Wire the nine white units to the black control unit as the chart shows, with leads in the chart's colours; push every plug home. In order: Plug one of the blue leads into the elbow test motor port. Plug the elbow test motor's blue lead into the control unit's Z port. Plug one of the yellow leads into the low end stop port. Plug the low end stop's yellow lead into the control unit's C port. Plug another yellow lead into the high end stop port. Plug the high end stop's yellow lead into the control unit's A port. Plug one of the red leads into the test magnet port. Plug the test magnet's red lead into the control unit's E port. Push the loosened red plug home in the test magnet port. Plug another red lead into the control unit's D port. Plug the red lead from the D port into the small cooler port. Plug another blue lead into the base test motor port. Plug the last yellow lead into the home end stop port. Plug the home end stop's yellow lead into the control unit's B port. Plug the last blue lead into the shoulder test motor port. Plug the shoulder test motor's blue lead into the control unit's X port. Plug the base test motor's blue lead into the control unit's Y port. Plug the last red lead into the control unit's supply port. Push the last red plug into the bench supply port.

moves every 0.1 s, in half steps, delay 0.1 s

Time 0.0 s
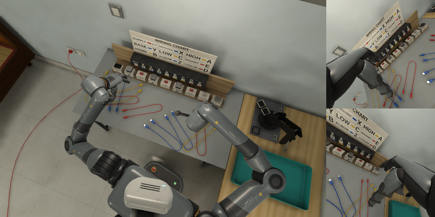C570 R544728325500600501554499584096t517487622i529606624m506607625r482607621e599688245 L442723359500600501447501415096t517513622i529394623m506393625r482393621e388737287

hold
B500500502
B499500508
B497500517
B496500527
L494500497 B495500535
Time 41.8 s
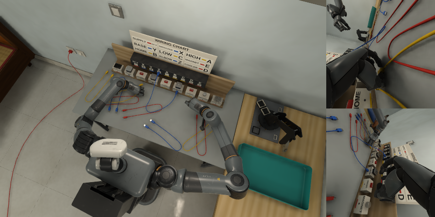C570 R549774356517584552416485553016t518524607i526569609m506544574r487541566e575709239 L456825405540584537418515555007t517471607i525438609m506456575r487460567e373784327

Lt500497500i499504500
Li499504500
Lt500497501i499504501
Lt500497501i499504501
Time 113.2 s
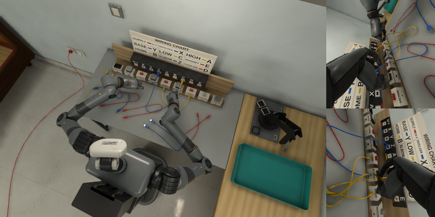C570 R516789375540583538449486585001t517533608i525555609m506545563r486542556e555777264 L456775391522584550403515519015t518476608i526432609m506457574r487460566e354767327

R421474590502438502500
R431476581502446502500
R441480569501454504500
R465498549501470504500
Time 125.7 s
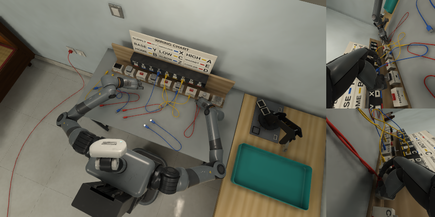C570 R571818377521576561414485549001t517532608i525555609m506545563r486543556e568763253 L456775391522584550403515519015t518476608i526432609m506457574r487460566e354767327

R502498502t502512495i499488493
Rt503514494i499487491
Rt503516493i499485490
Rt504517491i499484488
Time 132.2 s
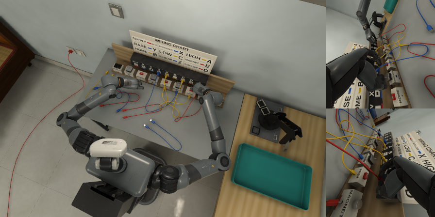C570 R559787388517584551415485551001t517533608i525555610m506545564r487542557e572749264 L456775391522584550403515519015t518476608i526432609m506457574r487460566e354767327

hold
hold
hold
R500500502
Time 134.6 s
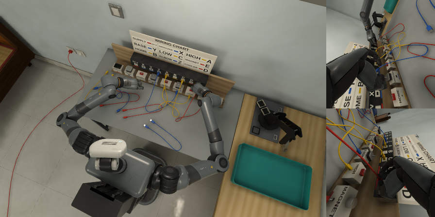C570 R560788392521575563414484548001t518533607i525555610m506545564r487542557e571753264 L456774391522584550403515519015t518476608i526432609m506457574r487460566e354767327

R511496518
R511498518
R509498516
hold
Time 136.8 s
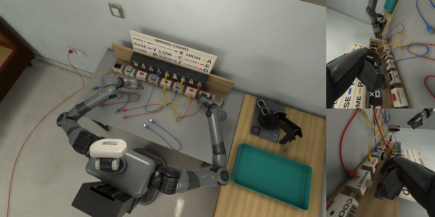C570 R573803378525554580405499530016t517524608i526569609m506544574r487541566e569763247 L456775392522584550403515519015t518476608i526432609m506457574r487460566e354767327

R500560498
R500536498500500500500
R500516500
hold
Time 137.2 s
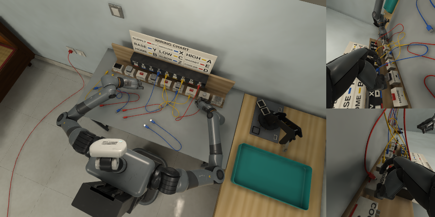C570 R574814377525553581404500530016t517524608i526569609m506544574r487541566e567767249 L456775392522584550403515519015t518476608i526432609m506457574r487460566e354767327

hold
hold
hold
hold
R500506500
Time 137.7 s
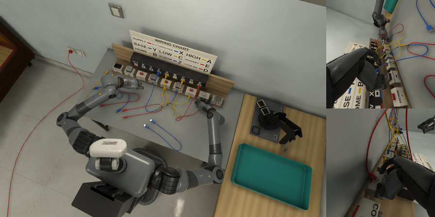C570 R574814377525553581404500530016t517524608i526569609m506544574r487541566e567767249 L456775392522584550403515519015t518476608i526432609m506457574r487460566e354767327

R498514500t500503500i500498500
R498524500500498500500t500505500i500495500
R498532502
R498528502500498498500i500495500
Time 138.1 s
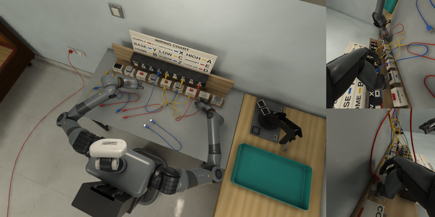C570 R573819378524553581404500529010t518528608i526565609m506544574r487541566e565769250 L456775392522584550403515519015t518476608i526432609m506457574r487460566e354767327

R496520499i500495500
Rt500501500i500495500
Rt500502500i500495500
Rt500503500i500495500
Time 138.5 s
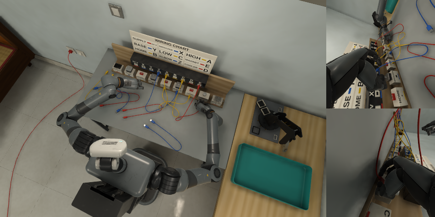C570 R573821378524553581404501528006t518529608i525560609m506544574r487541566e564771251 L456775392522584550403515519015t518476608i526432609m506457574r487460566e354767327

Rt500502498i500498498
Rt501509496i499492495m500499498r500500498
Rt502515492i499487491m500500497r500500497
Rt503516493i499486492m500500497
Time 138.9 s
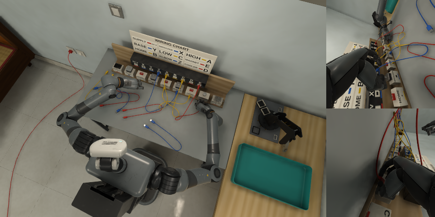C570 R573821378524553581404501528003t517531607i525557608m506544573r487541565e564770251 L456775392522584550403515519015t518476608i526432609m506457574r487460566e354767327

Rt503517493i499485492m500500497r500500497
Rm500500497r500500497
Rm500500497
Rm500500497r500500497
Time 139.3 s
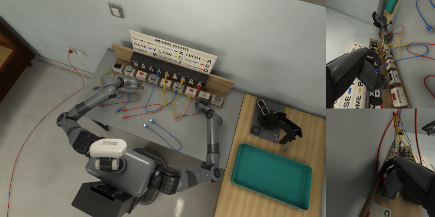C570 R573821378524553581404501528000t515533607i525555607m506544569r487541561e564770251 L456775392522584550403515519015t518476608i526432609m506457574r487460566e354767327

hold
R499498496498502502500t505515492m500500497r500501497
R497494493493504505500
R496492489486508508500
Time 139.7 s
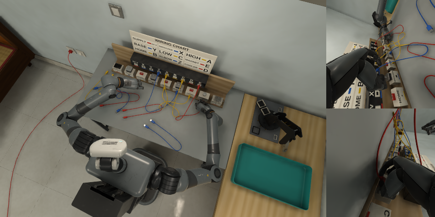C570 R573821377525555580404500529000t516534607i525555607m506544565r487542558e565769250 L456775392522584550403515519015t518476608i526432609m506457574r487460566e354767327

R496488489481512513500i499486492m500501498r500501499
R493490493477516518500e520464503
R495492495474518522500e518464511
R496492497474518522500
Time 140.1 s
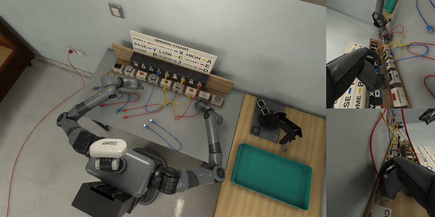C570 R572820375525570567409494540000t516533607i525555608m506545563r486542557e569763251 L456775392522584550403515519015t518476608i526432609m506457574r487460566e354767327

R498494498475518524500
R498494498477516524500
R499494496480514521500
R498494498485510514500
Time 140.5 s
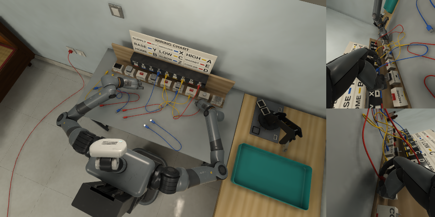C570 R571819373519584551416487553000t516533607i525555608m506545563r486542557e570759254 L456775392522584550403515519015t518476608i526432609m506457574r487460566e354767327

R498498498492506509500
hold
R500500500
hold
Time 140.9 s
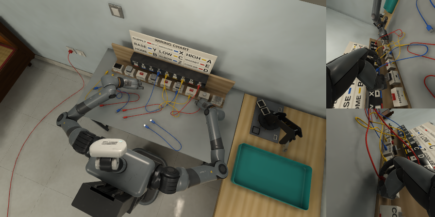C570 R571819373517587547418486555000t516533607i525555608m506545563r486542557e570759254 L456775392522584550403515519015t518476608i526432609m506457574r487460566e354767327

hold
hold
R500502502502504498500
R501506506507510495500
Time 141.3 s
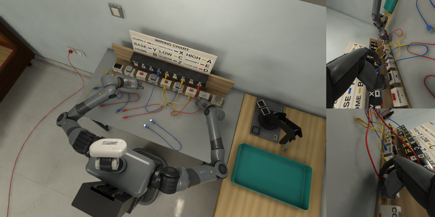C570 R571819373518586548418486556000t516533607i525555608m506545563r486542557e570759254 L456775392522584550403515519015t518476608i526432609m506457574r487460566e354767327

R501510506509512493500
R499510506509510495500
R501506506507506497500
R501502508
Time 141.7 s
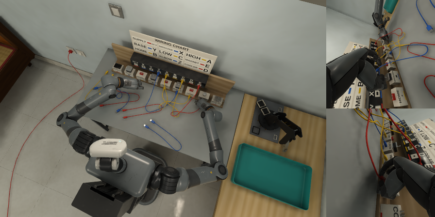C570 R571821375524583551422485561000t516533607i525555608m506545563r486542557e570760253 L456775392522584550403515519015t518476608i526432609m506457574r487460566e354767327

R502500511
R504498513
R505498509504502499500
R503496507511502496500t506515492
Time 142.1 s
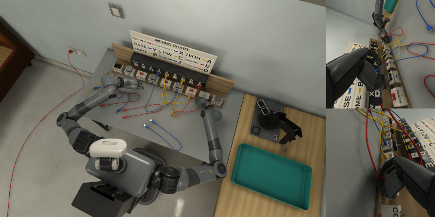C570 R572821377525582552422484561000t516533607i525555608m506545563r486542557e569761254 L456775391522584550403515519015t518476608i526432609m506457574r487460566e354767327

R503494505516500493500
R502492502517500493500
R502494500515500495500
R502494500511500496500
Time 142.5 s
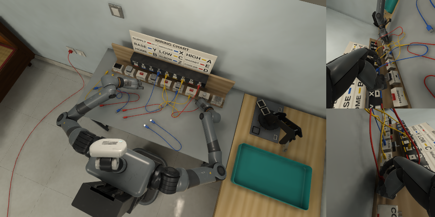C570 R572820378528574561422481559000t517533607i525556608m506545563r486542557e569763251 L456775392522584550403515519015t518476608i526432609m506457574r487460566e354767327

R502494500507500497500
hold
hold
Rt503515492
R506494503
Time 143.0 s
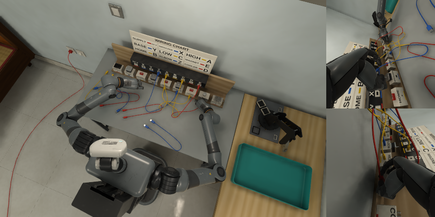C570 R572820378529573563421481558000t517533607i525556608m506545563r486542557e568763250 L456775392522584550403515519015t518476608i526432609m506457574r487460566e354767327

R505494507
R506494513
R509494518
R509492518
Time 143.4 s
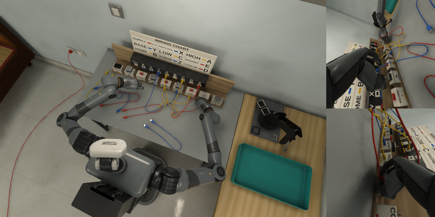C570 R572820378529573562421481559000t516533606i525555608m506545563r486542557e568764251 L456774391522584550403515519015t518476608i526432609m506457574r487460566e354767327

R509490518 L500500502
R509492516
hold
hold
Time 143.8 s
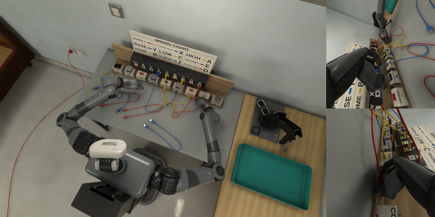C570 R572820379529573562421481558000t517533605i525555608m506545563r486542557e568764252 L456774391522584550403515519015t518476608i526432609m506457574r487460566e354767327

R506490511
R507488507t502511496i499489494
R506488503t501504499i500496498
R504488501t500499500i500500499
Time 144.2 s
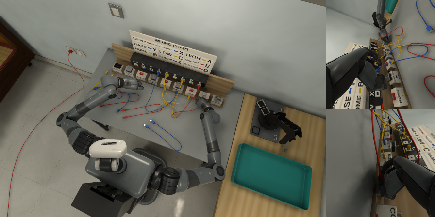C570 R572820379529573562421481558000t517533606i525556608m506545563r486542557e568764251 L456774391522584550403515519015t518476608i526432609m506457574r487460566e354767327

Rt500499500i500501500
R502494502t500499500i500502500
Rt500498500i500502500
R502496498500498500500t500494501i501507500m500500502r500499502 L502500500
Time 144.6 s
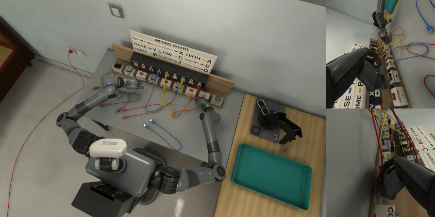C570 R572818379529572563421481558004t517531606i525558608m506545563r486542557e568763251 L456774392522584550403515519015t518476608i526432609m506457574r487460566e354767327

R501496494498490500500t500493502i501509500m500499505r500499505
R499498494496484497500t501502502i500498501m500499511r500498510
R497498495496486497500t501504501i500496501r500499508
R498498498496490499500
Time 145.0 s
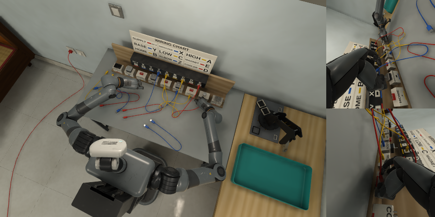C570 R572818378525573564417483553008t517528608i525562609m506544572r487540564e568763252 L456775392522584550403515519015t518476608i526432609m506457574r487460566e354767327

R498498498498492500500t500504499
R498498500i500500499 L498500500
hold
Rt500503500
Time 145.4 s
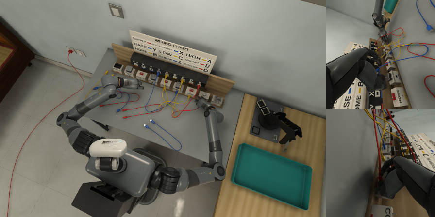C570 R572818378523573564414483549003t517532608i525560609m506544575r487540567e568763252 L456775392522584550403515519015t518476608i526432609m506457574r487460566e354767327

Rt500503500
Rt500499500
Rt501505497i500493497m500500499r500500498
Rt501510494i499489494m500500497r500500497
